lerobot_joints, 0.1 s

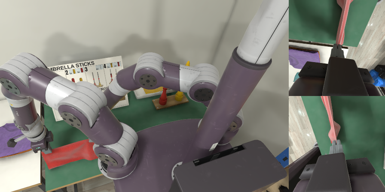R joints -61 42 30 76 26 18 -50, 275 267 880, 1 30 -95, 100 -4 0, 2. L joints 50 31 31 101 -1 17 -142, 279 458 875, -1 -1 -100, -100 3 1, 2. Torso joints 745. Base. Camera -224 231 1680, 63 -26 -74, -33 -94 5
{"right_j1.pos": -61.2, "right_j2.pos": 41.7, "right_j3.pos": 30.2, "right_j4.pos": 75.8, "right_j5.pos": 25.8, "right_j6.pos": 18.1, "right_j7.pos": -50.1, "right_grip.pos": 2, "left_j1.pos": 50.5, "left_j2.pos": 30.9, "left_j3.pos": 31.3, "left_j4.pos": 101.0, "left_j5.pos": -0.6, "left_j6.pos": 17.4, "left_j7.pos": -141.8, "left_grip.pos": 2, "t1.pos": 745.5, "forward.pos": 0.0, "left.pos": 0.0, "turn_left.pos": 0.0}

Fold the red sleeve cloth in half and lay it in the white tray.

{"right_j1.pos": -59.0, "right_j2.pos": 51.5, "right_j3.pos": 24.4, "right_j4.pos": 69.5, "right_j5.pos": 15.7, "right_j6.pos": 23.6, "right_j7.pos": -42.6, "right_grip.pos": 0, "left_j1.pos": 46.7, "left_j2.pos": 37.1, "left_j3.pos": 31.1, "left_j4.pos": 95.4, "left_j5.pos": -0.6, "left_j6.pos": 16.7, "left_j7.pos": -138.0, "left_grip.pos": 0, "t1.pos": 745.5, "forward.pos": 0.2, "left.pos": 0.1, "turn_left.pos": 0.0}
